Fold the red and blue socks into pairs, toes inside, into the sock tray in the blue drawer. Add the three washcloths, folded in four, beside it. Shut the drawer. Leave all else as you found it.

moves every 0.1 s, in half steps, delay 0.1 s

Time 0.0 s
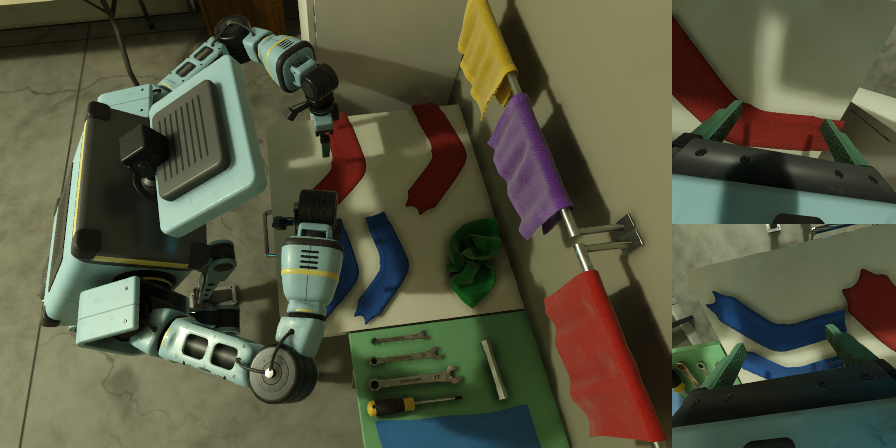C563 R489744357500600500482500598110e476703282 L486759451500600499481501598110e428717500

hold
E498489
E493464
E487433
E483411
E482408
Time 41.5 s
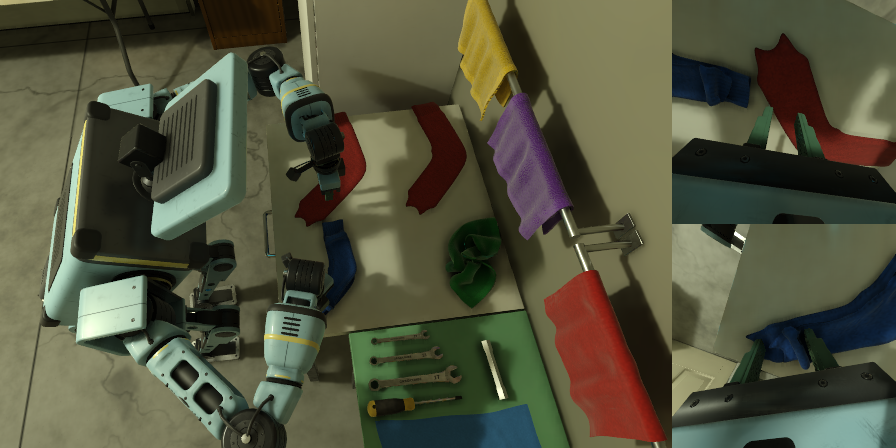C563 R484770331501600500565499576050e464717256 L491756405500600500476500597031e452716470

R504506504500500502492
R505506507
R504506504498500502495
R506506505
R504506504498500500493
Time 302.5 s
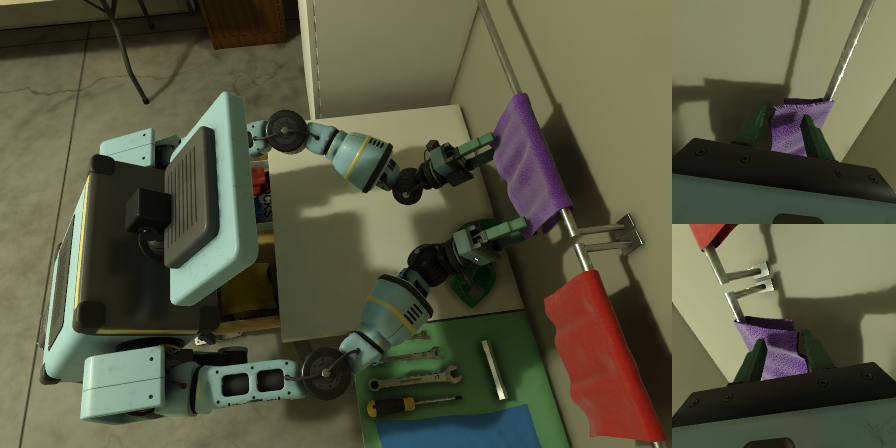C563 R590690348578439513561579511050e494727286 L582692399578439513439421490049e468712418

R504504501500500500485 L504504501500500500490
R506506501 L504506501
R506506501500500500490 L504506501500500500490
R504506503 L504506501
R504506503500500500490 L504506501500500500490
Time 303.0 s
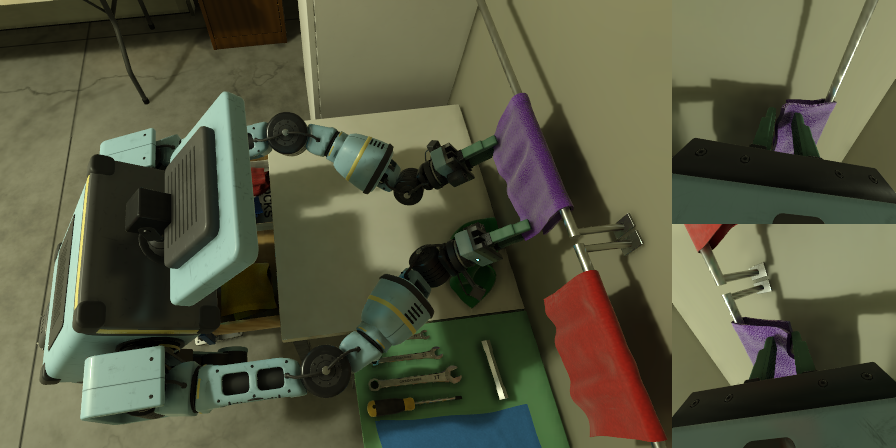C563 R591690348578439513561579511023e493728287 L583693400578438513439421490023e469713418

R504506501500500500490 L506506501500500500490
R504506499498500500495 L506506499500500500495
R506506499500500500495 L504506499500500500495
R506506501500500500500 L504506501500500500495
R502504502
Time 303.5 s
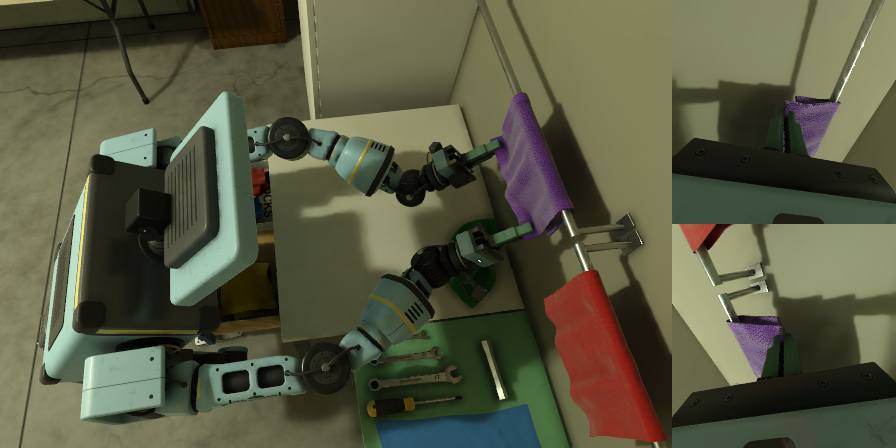C563 R592692348578438513561579510003e493728288 L584694400578438513439421490003e469715416

hold
hold
hold
hold
hold
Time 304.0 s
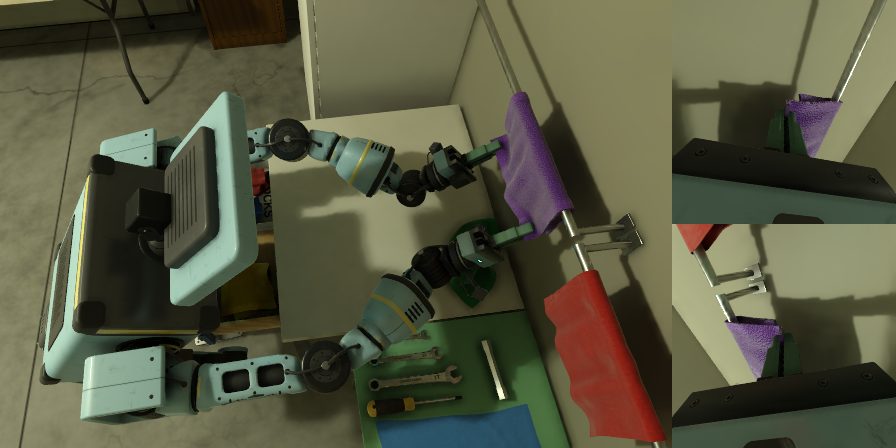C563 R592693348578438513561579510003e493728289 L585695400578438513439421490003e469715415

hold
hold
hold
hold
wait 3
R492502499499500504500 L490500498499500504500
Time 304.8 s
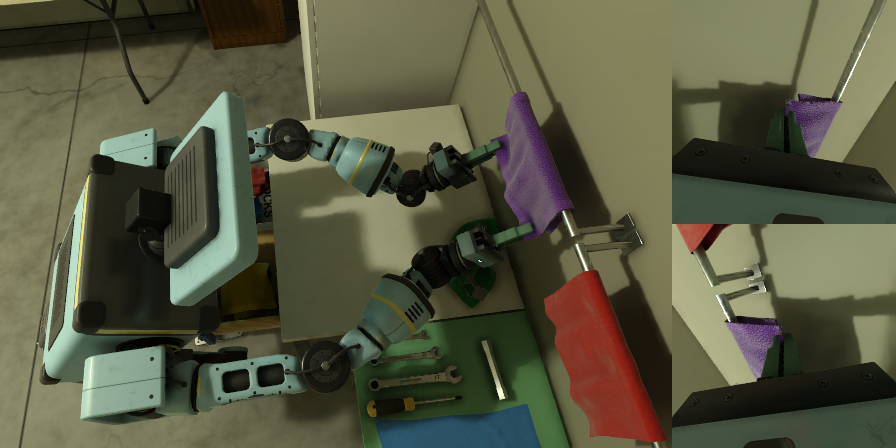C563 R592693348578438513561579510003e493728289 L585695400578438513439421490003e469715415

R482504497498500510500e505496462 L478500496498500510500e485464536
R469504494497500516500 L462498495499498516500
R459504492496498520500 L453498491498498520500
R455506492496498524500 L449496491496498522500
R455504492496498524500 L449496491496498524500
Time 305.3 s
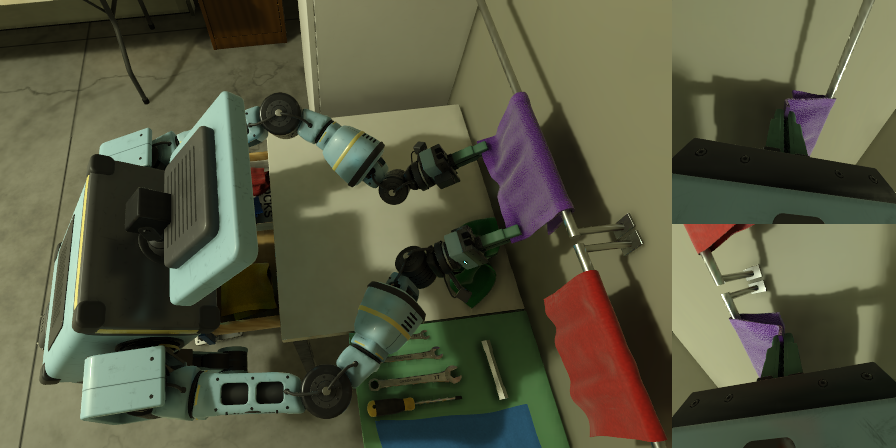C563 R585694347585449515550586509003e494728278 L576695398585449515450414491003e465706426

R453502491496498524500 L449494491496498524500e464448542
R451500491496500524500 L449496491497500526500
R449494491495500526500e497472463 L449494491495500526500e469464537
R449492491495500526500e496466469 L448494493495500526500e470480539
R451492489495500526500 L448492493495500526500e473488538
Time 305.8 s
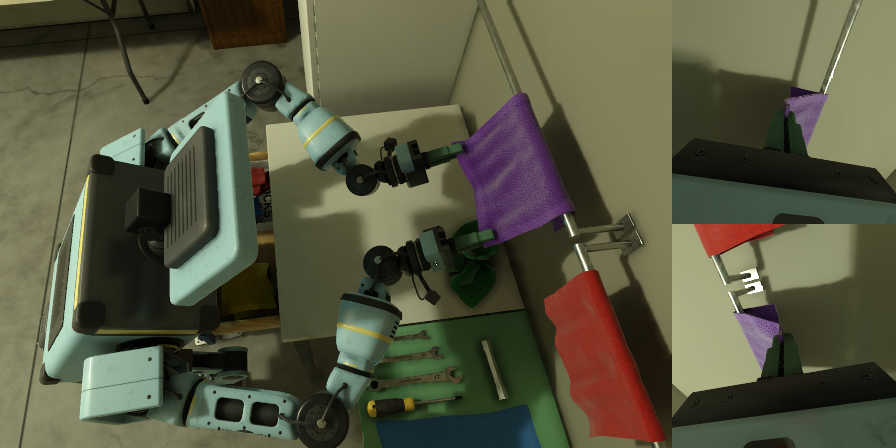C563 R573694345593468517531595506003e493725265 L564694396593468517469405494003e457694437

R451492489495500528500 L451492491495500526500e476492532
R449488491495500528500 L451490491495500526500e479492527
R449490491495500526500 L449490491495500526500e479492525
R449490491495500526500 L449488491495500526500e484498521
R449488489495502528500 L449488491495500528500e488506520
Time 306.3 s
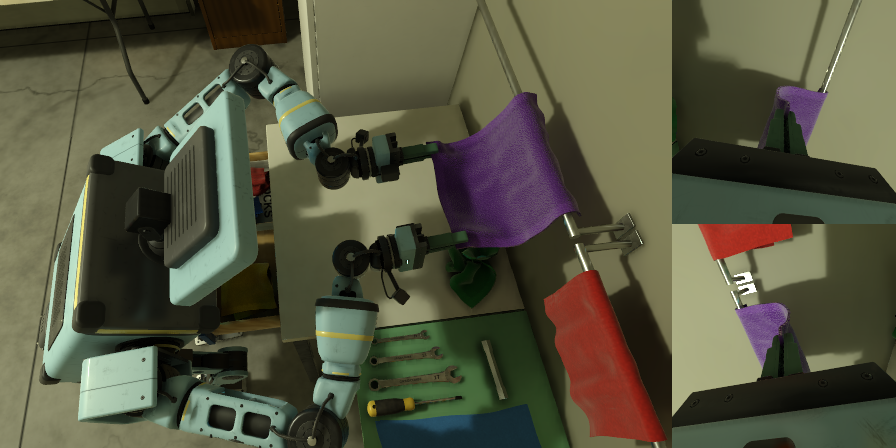C563 R558691342598494519506600501003e492716259 L548691393598495518495400499003e450692446

R449486489495502528500 L448486493495500528500e492504513
R451488491495500528500 L450488493495498526500e494502509
R455492492495500528500 L455492492495498526500e500500500
R459496492495500526500 L459496492495500526500
R463502493495500526500 L463502493495500528500
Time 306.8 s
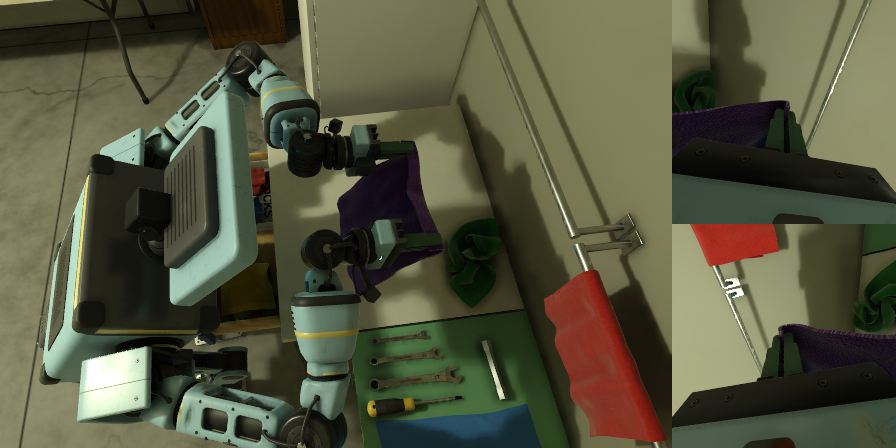C563 R545689340596520518481598496003e490707258 L535689391596520518519402504003e448692449

R467504492495500528500 L466504496495500528500
R471506493495502528500 L470506495495500526500e501494494
R474506495495502526500 L474506495495500526500e510506492
R482506499496500520500 L482508497496500522500e510506492
R491504496497500514500 L490504500497500514500
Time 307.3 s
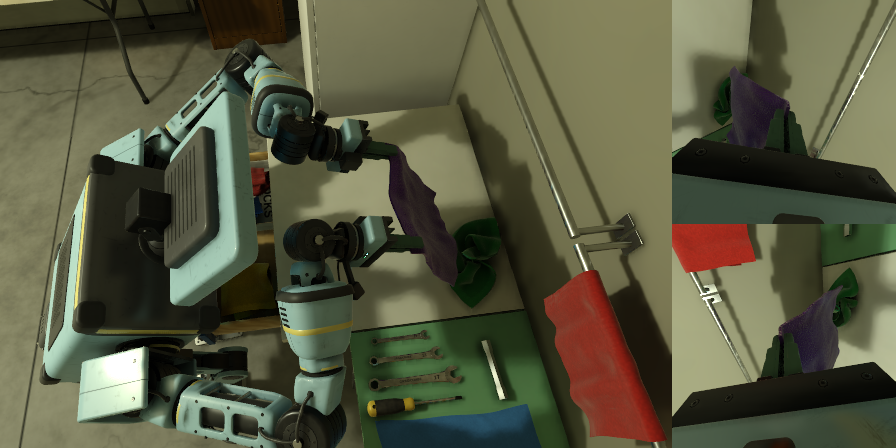C563 R536690338589543516458590492003e489702260 L527690389589543516542410508003e448691448

R494502497499500508500 L494502501
L498498500500500502500
L500500500
hold
hold
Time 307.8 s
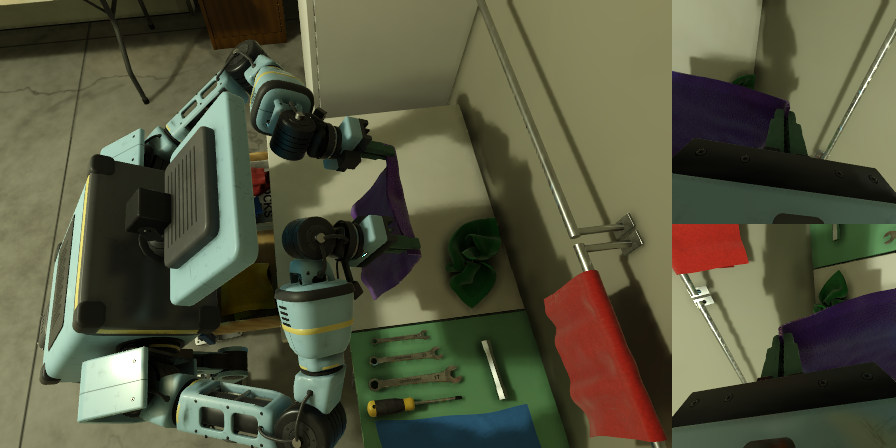C563 R535690338587547516454588491003e489701261 L526690389587547515546412508003e448690447

hold
hold
hold
hold
hold
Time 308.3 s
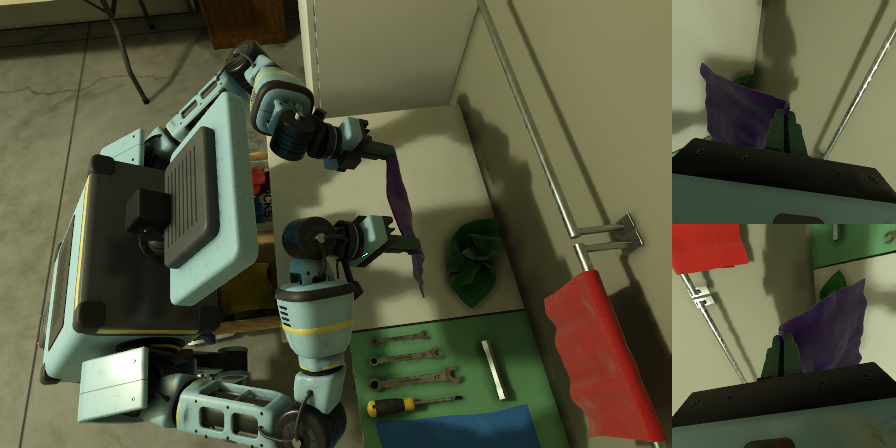C563 R535690338587547516454588491003e489701261 L526690389587547516546412508003e448690447

B496500500
B484501500
B468501500
B455501500
B448502499
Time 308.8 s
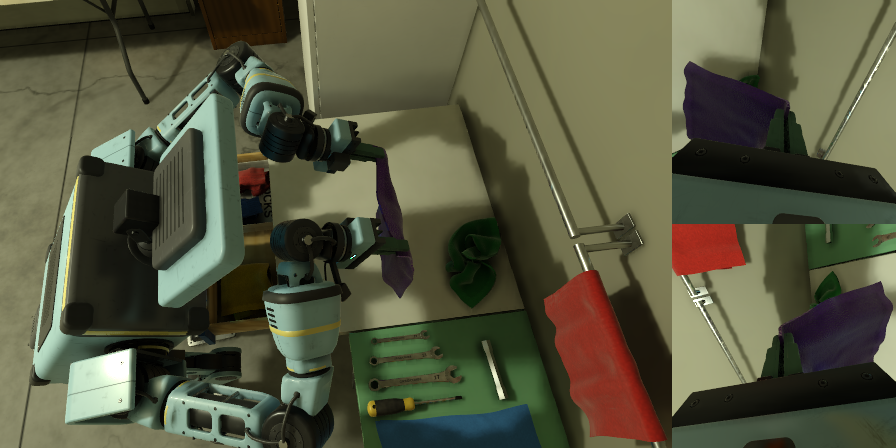C563 R527691337587547516454588491003e483701260 L518691388587547516546412508003e442691446

B447502499
B455501500
B468501500
B485501500
hold
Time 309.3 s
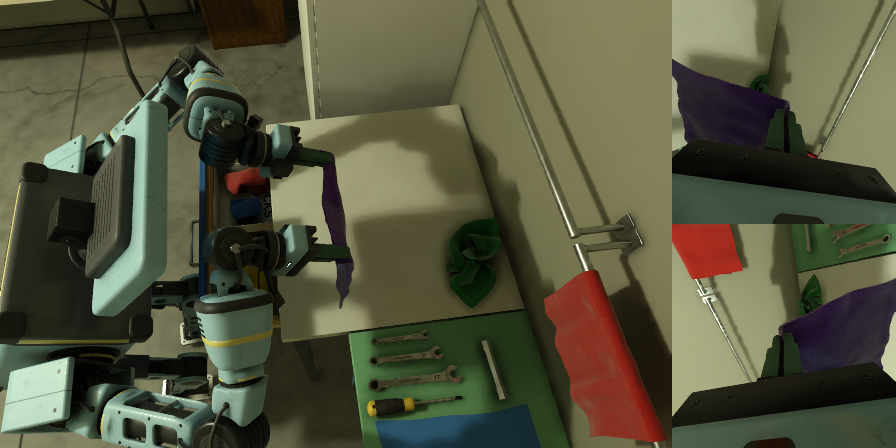C563 R503690332587546516454589491003e458701256 L493690384587546515546411508003e417690443

hold
hold
hold
hold
hold
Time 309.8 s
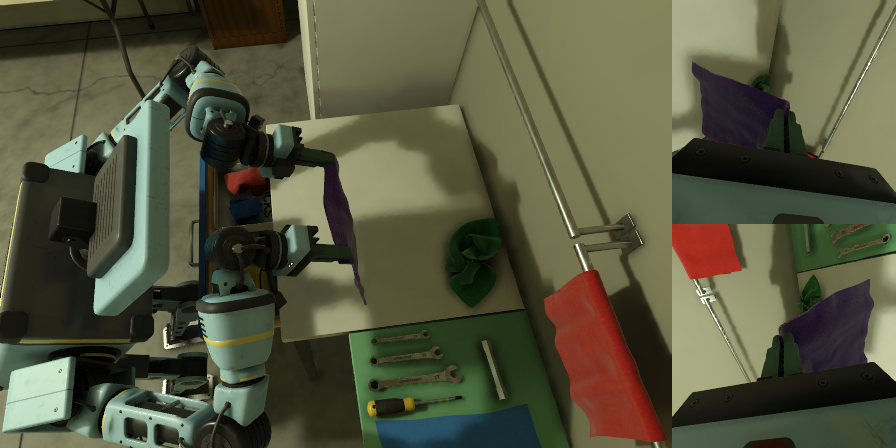C563 R504690333587547516454588491003e458701256 L494690385587547515546412508003e417690443

hold
R494506497499500504500 L494506499499500504500
R487512496498500510500 L486512497498500510500
R481520492497500516500 L481520494497500516500
R477526492496500520500 L477526494496498520500
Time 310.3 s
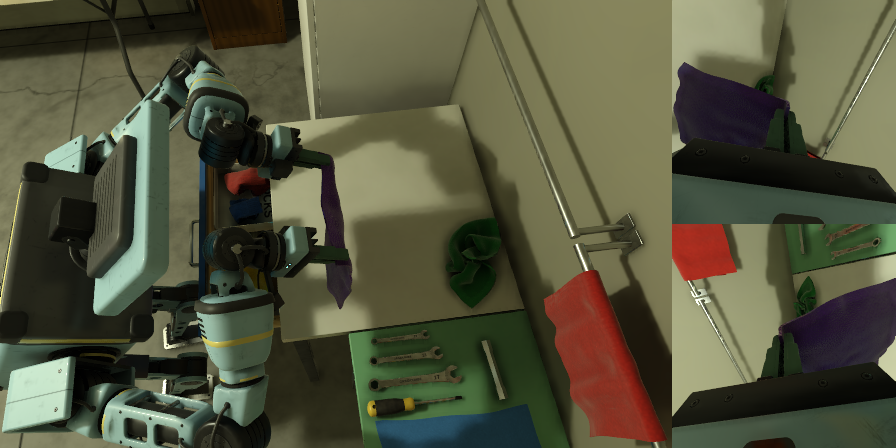C563 R502692332585551516450586491003e458702256 L492692384585551515550414509003e417690443

R475528489496500522500e496492491 L475528493496498522500
R475528489496500522500e492480490 L475526493496500522500
R479520490497500518500e492480490 L479520494497500518500
R485514495497500514500e494486491 L485514495498500512500
R492508497 L492510499499500508500
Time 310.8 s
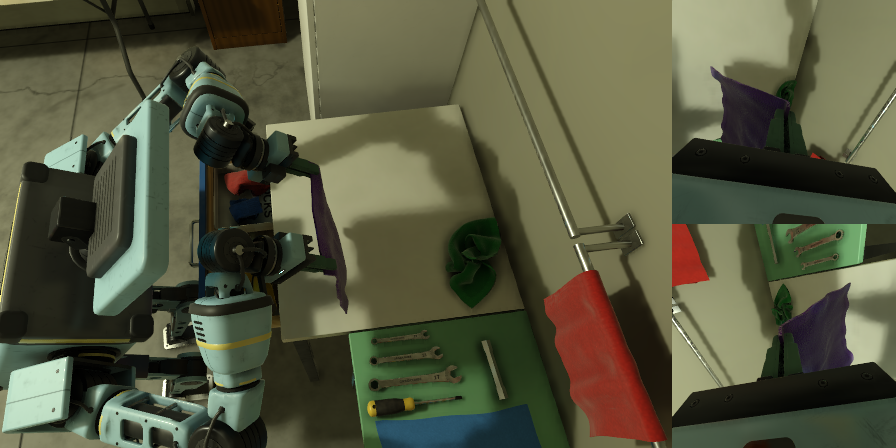C563 R496698330575565514436576488003e456699254 L486698382575565514564424512003e418690442

hold
hold
hold
hold
hold
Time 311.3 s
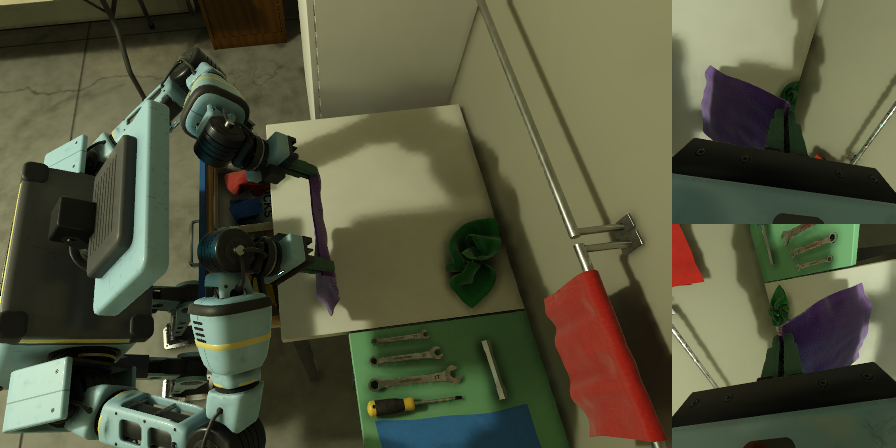C563 R496699330573567514434575488003e456698254 L486699382573567513566426512003e418691441

L502500500
hold
hold
hold
hold
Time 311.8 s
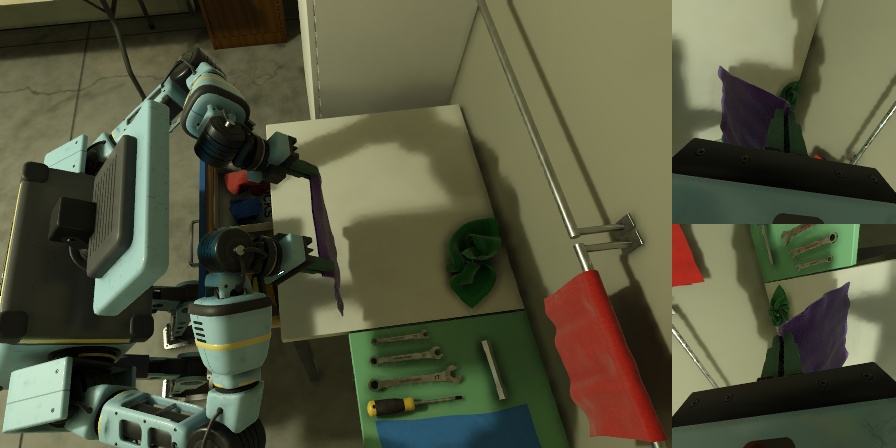C563 R496699330573567514434575488003e456698254 L486699382573567513566426512003e418691441

hold
hold
hold
hold
R498506502500500502500 L498504502500498502500
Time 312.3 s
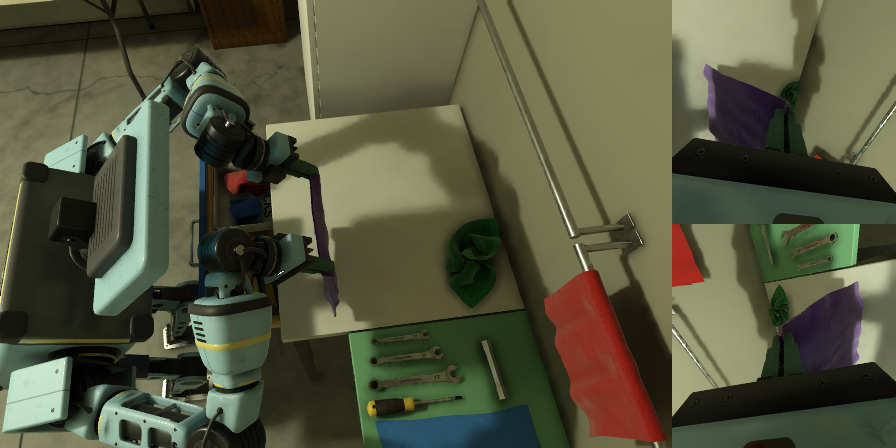C563 R496699330573567514434575488003e456698254 L486699382573567513566426512003e418691441

R495512503499500504500 L496510501
R495518505499500506500e500498502 L495516503499500506500
R495520505499500508500e498494500 L495520505499500508500
R499518504499500506500e496492497 L499518504
R506516503499500504500e497494495 L506516503
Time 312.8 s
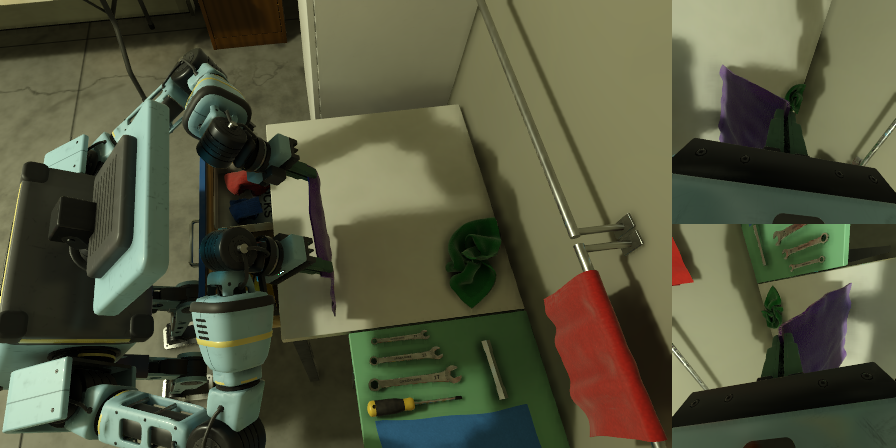C563 R495703331570570513431571487003e456698254 L485703383570570513569429513003e418692442

R516514503 L514514503502500502500
R524512504 L522512504
R528514505 L528514505
R528514505 L530514505
R527518507 L528516505
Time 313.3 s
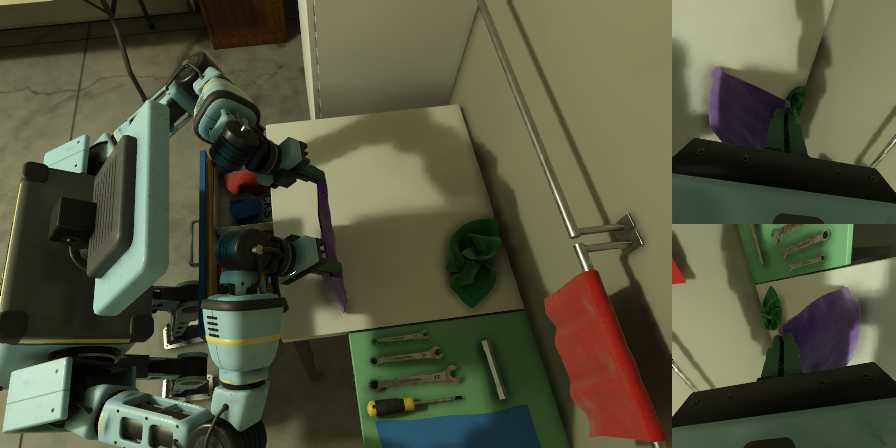C563 R500707332569571513430571487003e456699254 L490706384569571514569429513003e419694442

R525522507 L526520505
R526524505 L528524505
R528526505 L528528505
R528530505 L528530505
R528530505 L528530505
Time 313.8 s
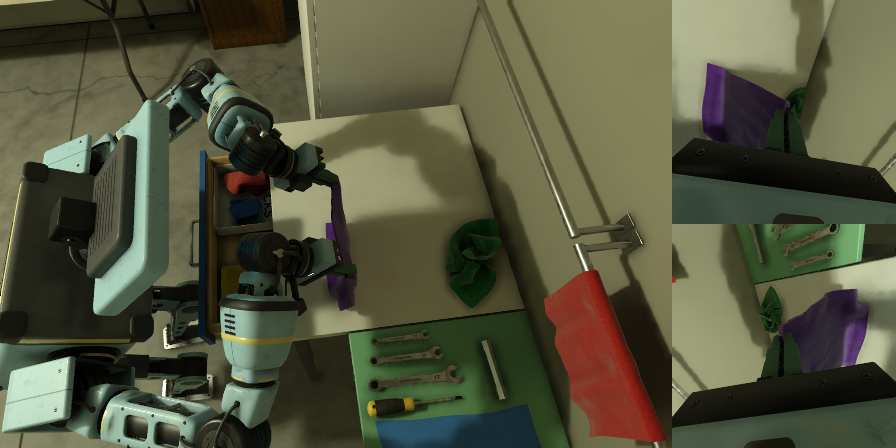C563 R507713333569571513430571487003e458703255 L498713386569571514569429513003e422698441

R528532505 L528530505e504512501
R528532505 L528534505
R528532505 L528532505
R528532505 L528532505
R528530505 L528530505
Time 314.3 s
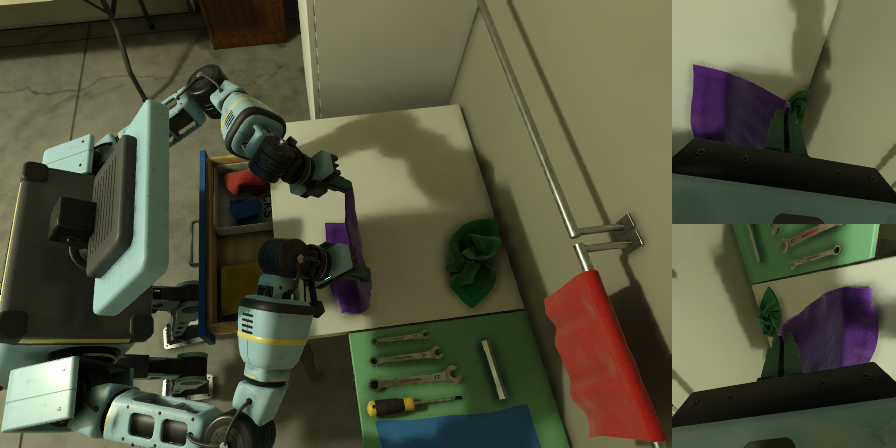C563 R515722335569571513430571487003e459708257 L505721387570571514569429513003e424702440

R526530505 L528528505
R526530505 L526528505
R526528505 L526530505
R526530505 L528530505
R528530505 L528530505
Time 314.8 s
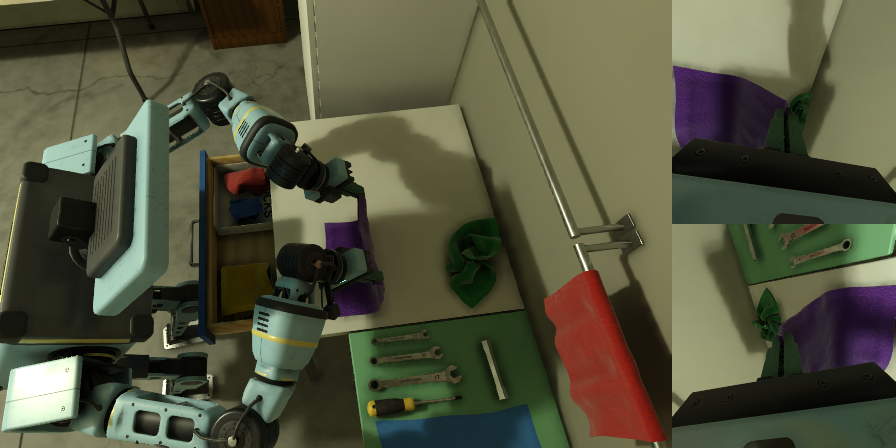C563 R522729336569571513430571487003e460712258 L512729388569571514569429513003e426707439

R528530505 L526528505
R526528505 L524528504
R520522504 L520524504
R511516504 L514516503
R506508501
